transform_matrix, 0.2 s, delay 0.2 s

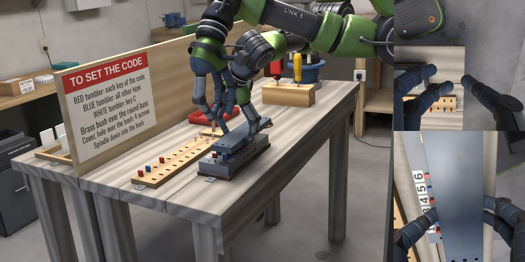R 357 67 92, -4 -1 -100, -93 36 3, 51, tips 0 -33 144, 12 35 146, -12 35 147. L 368 304 231, 0 0 -100, 44 90 0, 20, tips 0 11 145, 12 -38 147, -12 -15 147. Base. Camera 197 1098 490, 24 -91 -34, -97 -22 -10
right matrix: -0.356 -0.934 -0.037 0.357 -0.934 0.357 -0.014 0.067 0.027 0.029 -0.999 0.092; gripper: 0.051; thumb: 0.000 -0.033 0.144; index: 0.012 0.035 0.146; middle: -0.012 0.035 0.147
left matrix: -0.898 0.439 0.001 0.368 0.439 0.898 -0.002 0.304 -0.001 -0.001 -1.000 0.231; gripper: 0.020; thumb: 0.000 0.011 0.145; index: 0.012 -0.038 0.147; middle: -0.012 -0.015 0.147
base: 0.000 0.000 0.000

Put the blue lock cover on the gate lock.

right matrix: -0.354 -0.934 -0.037 0.357 -0.935 0.355 -0.010 0.067 0.023 0.031 -0.999 0.089; gripper: 0.036; thumb: 0.000 0.011 0.123; index: 0.012 -0.004 0.132; middle: -0.012 -0.004 0.133
left matrix: -0.898 0.439 0.001 0.368 0.439 0.898 0.000 0.303 -0.001 0.000 -1.000 0.232; thumb: 0.000 0.011 0.146; middle: -0.012 -0.014 0.147
